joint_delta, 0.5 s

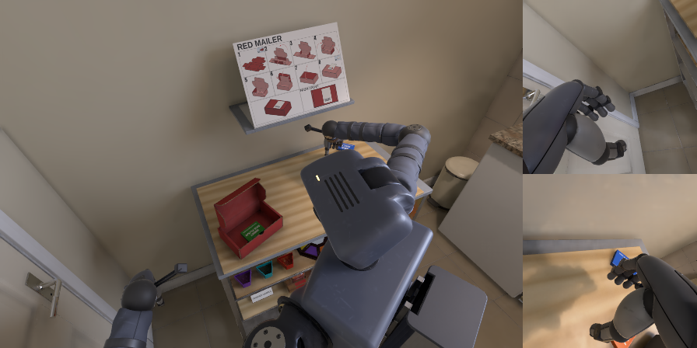R joints 103 86 -118 91 53 -72 90, 457 -643 94, 0 1 -100, 28 -96 -1, 72, tips 15 4 124, 21 90 125, 4 91 126, -12 91 122, -28 93 108. L joints 69 79 -69 128 62 -65 44, 471 292 165, 0 0 -100, -99 17 0, 46, tips 15 -17 124, 21 -78 125, 4 -77 125, -13 -78 122, -27 -80 109. Torso joints 728. Base. Camera -21 311 940, 51 -52 -69, -75 -66 -7

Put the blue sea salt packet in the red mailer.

R415447500207624695317501t500500500i500500500m500500500r500500500l500500500 L498500498499497502501499t500500499i500500500m500500500r500500500l500500500 T502 B500500500
